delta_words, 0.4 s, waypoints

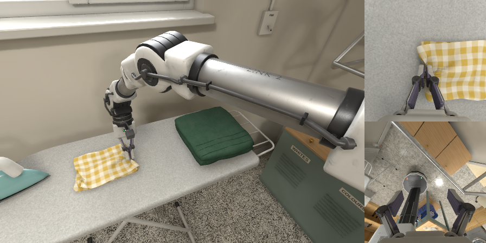R 896 130 398, 0 100 0, 94 0 -35, 96. L -169 561 464, 11 94 -33, -91 -4 -42, 3. Camera 1461, 3 64 76, 100 -4 0

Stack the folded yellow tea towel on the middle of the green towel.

R right 0 tipaway 0 L right 61 up 66 away 28 tipnear 5 tipright 2 open 2
